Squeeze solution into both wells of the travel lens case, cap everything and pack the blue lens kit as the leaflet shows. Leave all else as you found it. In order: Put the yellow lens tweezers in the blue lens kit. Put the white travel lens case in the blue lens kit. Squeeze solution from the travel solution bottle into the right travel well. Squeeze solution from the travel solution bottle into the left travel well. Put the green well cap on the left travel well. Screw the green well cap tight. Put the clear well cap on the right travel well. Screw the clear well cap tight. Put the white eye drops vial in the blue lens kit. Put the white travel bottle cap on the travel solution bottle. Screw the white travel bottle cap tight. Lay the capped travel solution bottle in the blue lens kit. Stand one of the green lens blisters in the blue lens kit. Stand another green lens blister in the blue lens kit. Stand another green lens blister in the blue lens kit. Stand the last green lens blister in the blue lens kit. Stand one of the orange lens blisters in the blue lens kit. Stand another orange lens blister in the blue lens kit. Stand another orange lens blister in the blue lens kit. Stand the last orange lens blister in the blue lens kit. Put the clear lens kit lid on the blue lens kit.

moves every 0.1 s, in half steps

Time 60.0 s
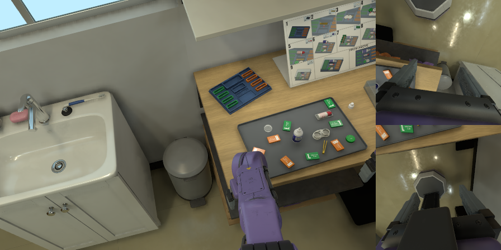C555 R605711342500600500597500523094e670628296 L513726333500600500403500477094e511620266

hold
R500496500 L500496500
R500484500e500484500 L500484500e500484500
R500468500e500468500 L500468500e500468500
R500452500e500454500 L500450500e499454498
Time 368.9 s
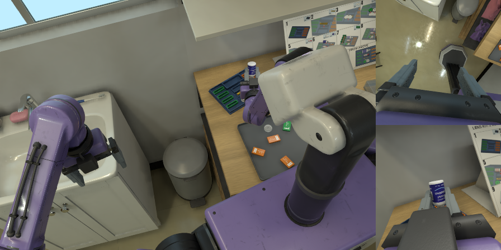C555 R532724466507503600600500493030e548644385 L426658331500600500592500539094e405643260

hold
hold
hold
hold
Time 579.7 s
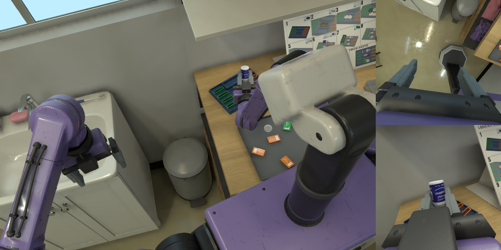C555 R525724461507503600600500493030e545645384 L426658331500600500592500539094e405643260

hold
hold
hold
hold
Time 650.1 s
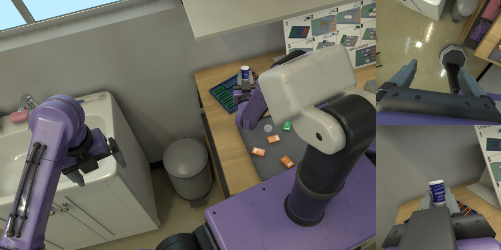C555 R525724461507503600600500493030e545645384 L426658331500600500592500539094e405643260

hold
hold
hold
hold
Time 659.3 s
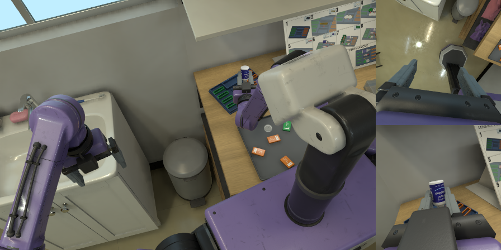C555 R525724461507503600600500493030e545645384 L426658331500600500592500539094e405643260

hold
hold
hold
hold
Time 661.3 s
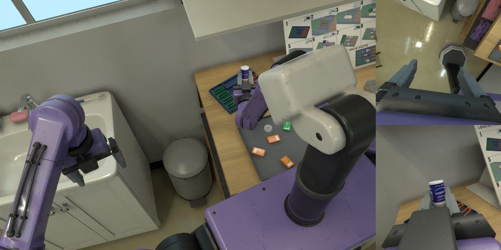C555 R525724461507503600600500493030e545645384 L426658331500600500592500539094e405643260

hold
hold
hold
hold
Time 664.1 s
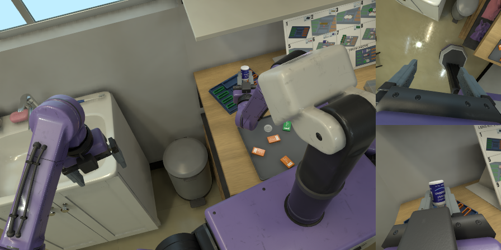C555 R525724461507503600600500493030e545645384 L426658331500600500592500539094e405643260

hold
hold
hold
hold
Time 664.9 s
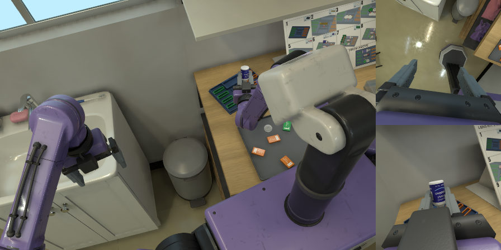C555 R525724461507503600600500493030e545645384 L426658331500600500592500539094e405643260

hold
hold
hold
hold
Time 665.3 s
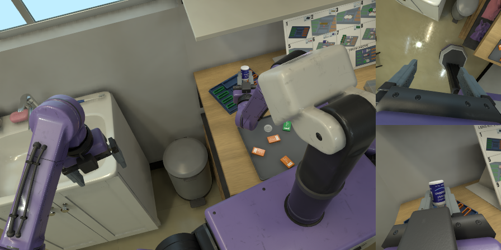C555 R525724461507503600600500493030e545645384 L426658331500600500592500539094e405643260

hold
hold
hold
hold
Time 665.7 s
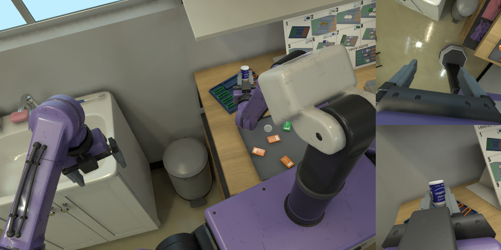C555 R525724461507503600600500493030e545645384 L426658331500600500592500539094e405643260

hold
hold
hold
hold
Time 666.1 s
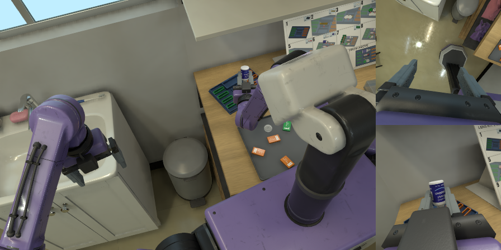C555 R525724461507503600600500493030e545645384 L426658331500600500592500539094e405643260

hold
hold
hold
hold
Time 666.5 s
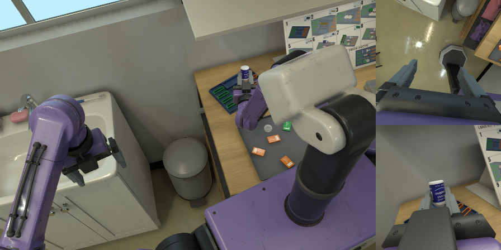C555 R525724461507503600600500493030e545645384 L426658331500600500592500539094e405643260

hold
hold
hold
hold
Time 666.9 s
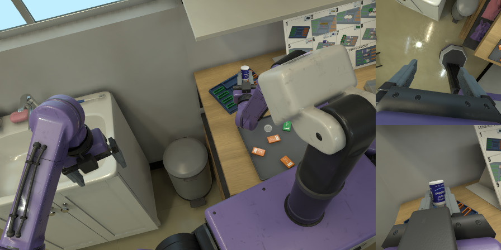C555 R525724461507503600600500493030e545645384 L426658331500600500592500539094e405643260

hold
hold
hold
hold
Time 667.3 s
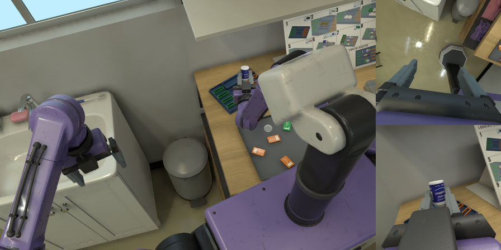C555 R525724461507503600600500493030e545645384 L426658331500600500592500539094e405643260

hold
hold
hold
hold
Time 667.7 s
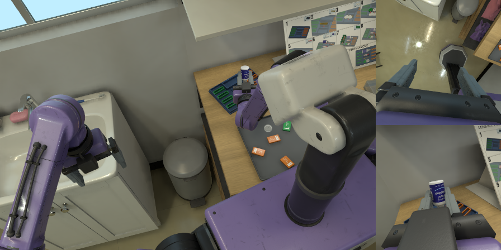C555 R525724461507503600600500493030e545645384 L426658331500600500592500539094e405643260

hold
hold
hold
hold
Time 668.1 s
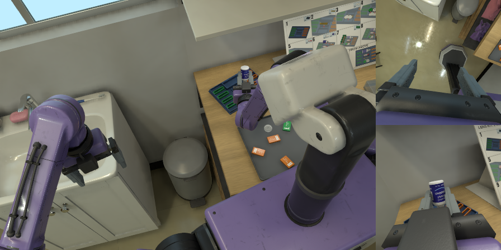C555 R525724461507503600600500493030e545645384 L426658331500600500592500539094e405643260

hold
hold
hold
hold
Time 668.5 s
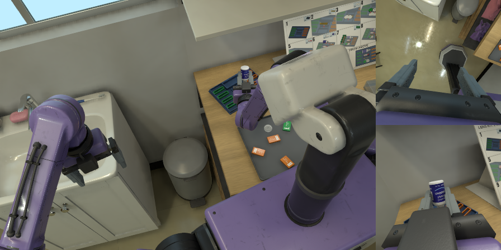C555 R525724461507503600600500493030e545645384 L426658331500600500592500539094e405643260

hold
hold
hold
hold
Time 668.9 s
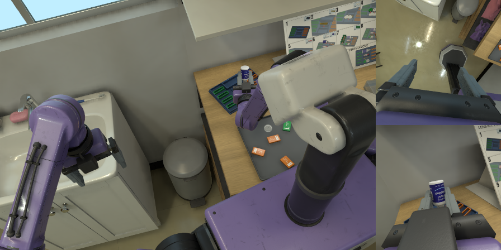C555 R525724461507503600600500493030e545645384 L426658331500600500592500539094e405643260

hold
hold
hold
hold
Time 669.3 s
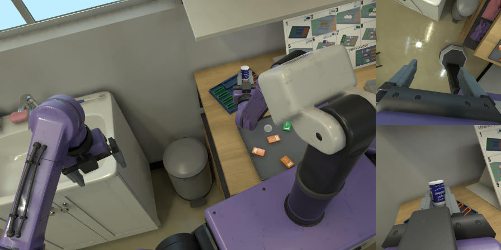C555 R525724461507503600600500493030e545645384 L426658331500600500592500539094e405643260

hold
hold
hold
hold
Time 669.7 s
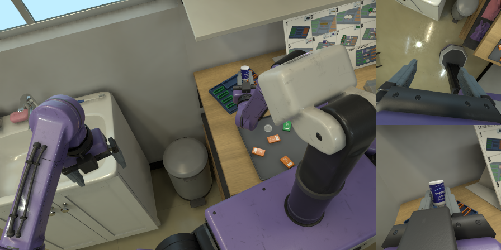C555 R525724461507503600600500493030e545645384 L426658331500600500592500539094e405643260

hold
hold
hold
hold
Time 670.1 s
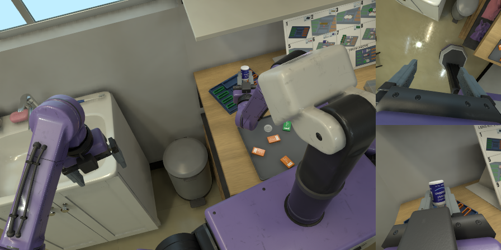C555 R525724461507503600600500493030e545645384 L426658331500600500592500539094e405643260

hold
hold
hold
hold
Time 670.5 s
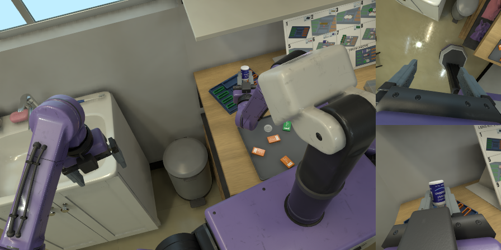C555 R525724461507503600600500493030e545645384 L426658331500600500592500539094e405643260

hold
hold
hold
hold
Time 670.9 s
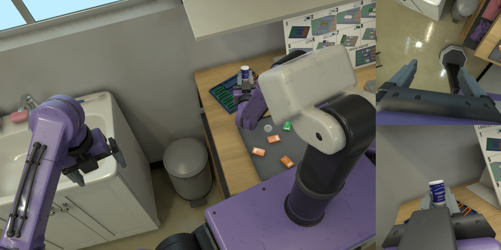C555 R525724461507503600600500493030e545645384 L426658331500600500592500539094e405643260

hold
hold
hold
hold
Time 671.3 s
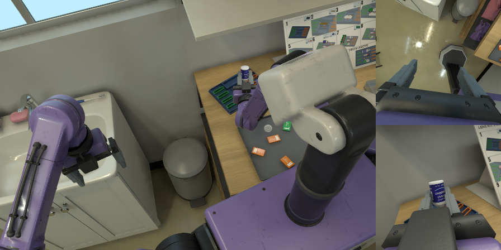C555 R525724461507503600600500493030e545645384 L426658331500600500592500539094e405643260

hold
hold
hold
hold
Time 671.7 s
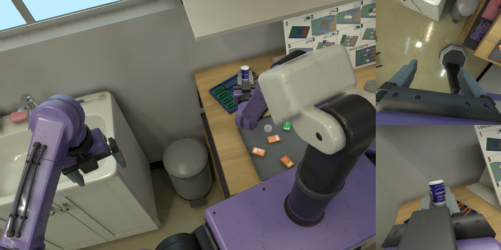C555 R525724461507503600600500493030e545645384 L426658331500600500592500539094e405643260

hold
hold
hold
hold
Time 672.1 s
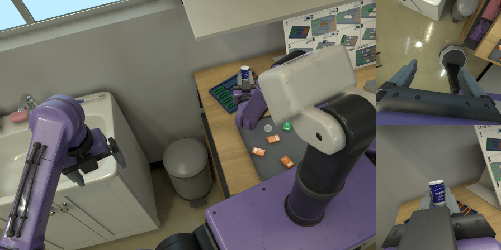C555 R525724461507503600600500493030e545645384 L426658331500600500592500539094e405643260

hold
hold
hold
hold
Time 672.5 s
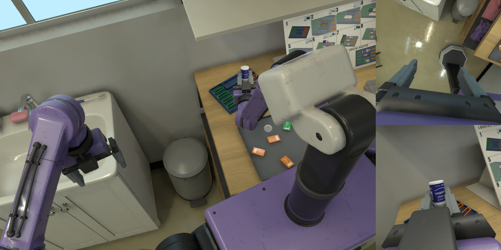C555 R525724461507503600600500493030e545645384 L426658331500600500592500539094e405643260

hold
hold
hold
hold
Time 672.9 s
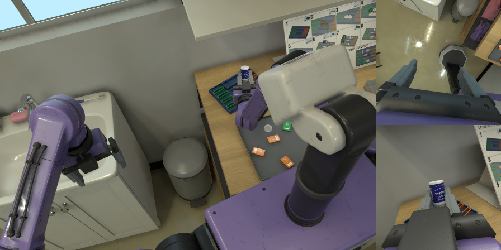C555 R525724461507503600600500493030e545645384 L426658331500600500592500539094e405643260

hold
hold
hold
hold
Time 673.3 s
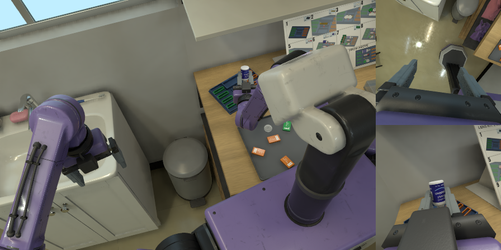C555 R525724461507503600600500493030e545645384 L426658331500600500592500539094e405643260

hold
hold
hold
hold
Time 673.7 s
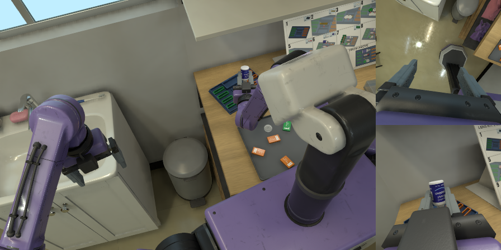C555 R525724461507503600600500493030e545645384 L426658331500600500592500539094e405643260

hold
hold
hold
hold
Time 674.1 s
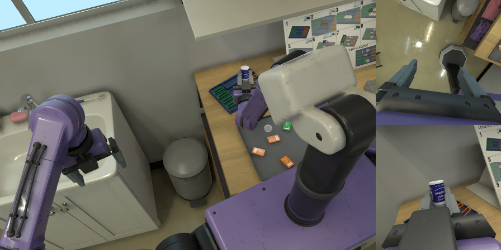C555 R525724461507503600600500493030e545645384 L426658331500600500592500539094e405643260

hold
hold
hold
hold
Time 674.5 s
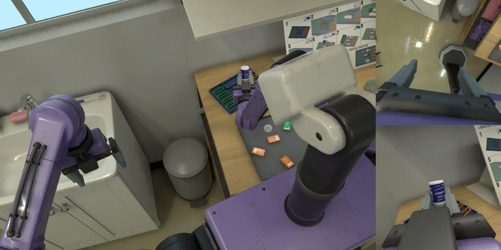C555 R525724461507503600600500493030e545645384 L426658331500600500592500539094e405643260

hold
hold
hold
hold
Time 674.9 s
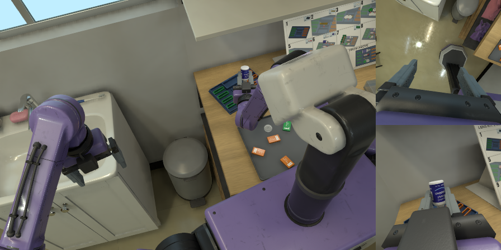C555 R525724461507503600600500493030e545645384 L426658331500600500592500539094e405643260

hold
hold
hold
hold
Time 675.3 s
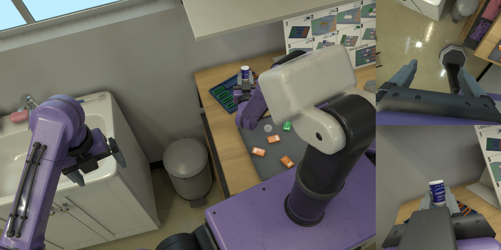C555 R525724461507503600600500493030e545645384 L426658331500600500592500539094e405643260

hold
hold
hold
hold
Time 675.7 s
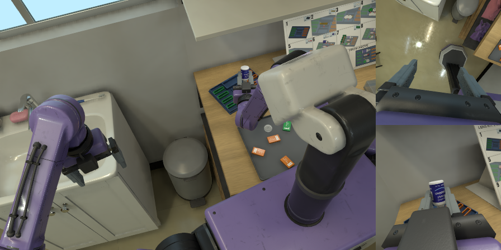C555 R525724461507503600600500493030e545645384 L426658331500600500592500539094e405643260

hold
hold
hold
hold
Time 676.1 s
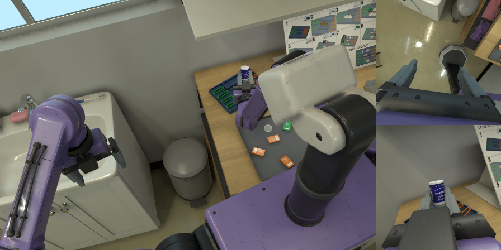C555 R525724461507503600600500493030e545645384 L426658331500600500592500539094e405643260

hold
hold
hold
hold
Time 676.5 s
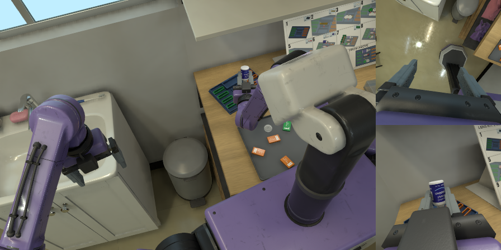C555 R525724461507503600600500493030e545645384 L426658331500600500592500539094e405643260

hold
hold
hold
hold
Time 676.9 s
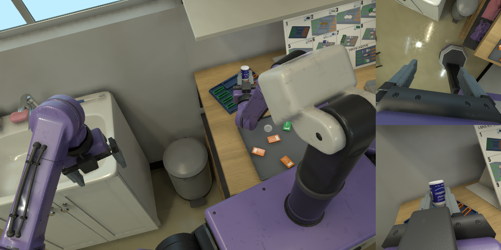C555 R525724461507503600600500493030e545645384 L426658331500600500592500539094e405643260

hold
hold
hold
hold
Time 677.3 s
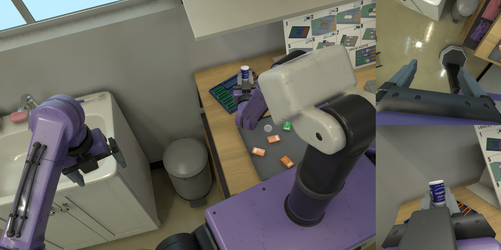C555 R525724461507503600600500493030e545645384 L426658331500600500592500539094e405643260

hold
hold
hold
hold
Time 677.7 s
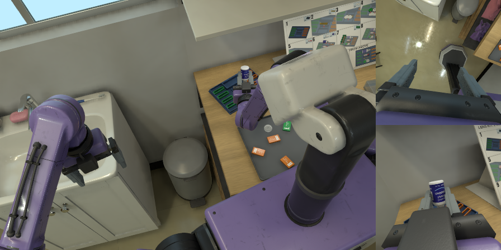C555 R525724461507503600600500493030e545645384 L426658331500600500592500539094e405643260

hold
hold
hold
hold
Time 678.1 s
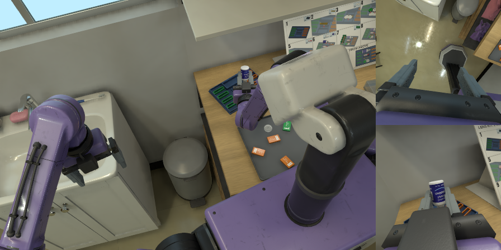C555 R525724461507503600600500493030e545645384 L426658331500600500592500539094e405643260

hold
hold
hold
hold
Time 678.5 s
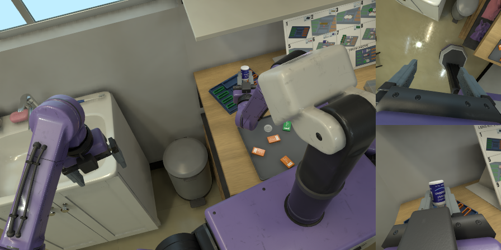C555 R525724461507503600600500493030e545645384 L426658331500600500592500539094e405643260

hold
hold
hold
hold
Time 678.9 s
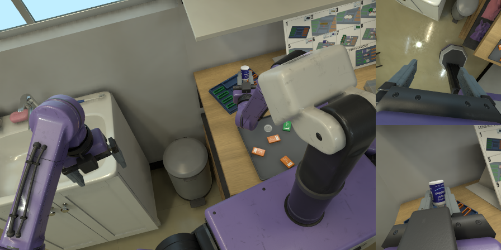C555 R525724461507503600600500493030e545645384 L426658331500600500592500539094e405643260

hold
hold
hold
hold
